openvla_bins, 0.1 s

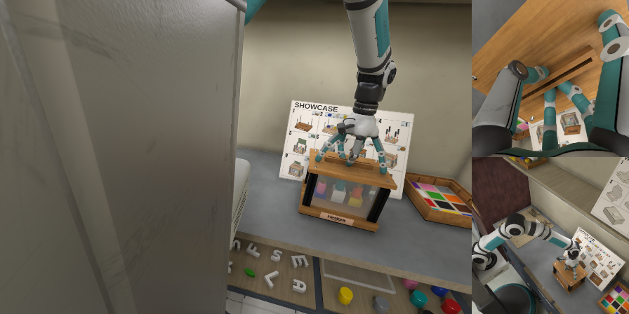R 350 9 682, -6 90 43, 32 -40 86, 18, tips 0 -18 146, 89 -29 145, 12 13 146, -10 13 146, -89 -29 145. Base. Camera 486, 6 -89 -46

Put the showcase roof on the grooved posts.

128 129 128 131 128 128 5 128 128 128 128 128 128 128 128 128 128 128 128 128 128 128 128 128 128
